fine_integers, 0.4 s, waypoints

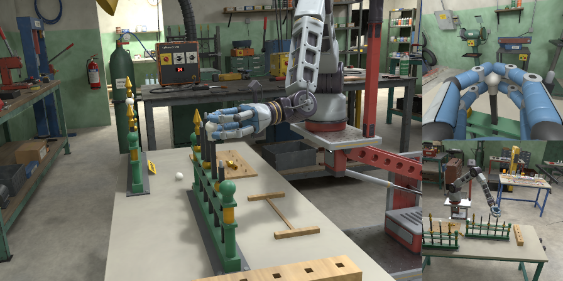R 854 517 298, 97 24 -6, 24 -97 -2, 0, tips 19 -6 143, 18 7 143, -18 14 146, -18 -14 146. Base. Camera 1035 1384 505, -19 -95 -26, -98 21 -5
85421,51674,29788,-21494,-2427,-20168,0,1931,-568,14339,1842,709,14337,-1842,1418,14604,-1842,-1407,14638,0,0,0

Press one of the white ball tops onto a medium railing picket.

85410,51678,29093,-21491,-2425,-20171,0,1831,671,13670,1842,-1247,13178,-1842,-1458,13115,-1842,1483,13053,0,13,0
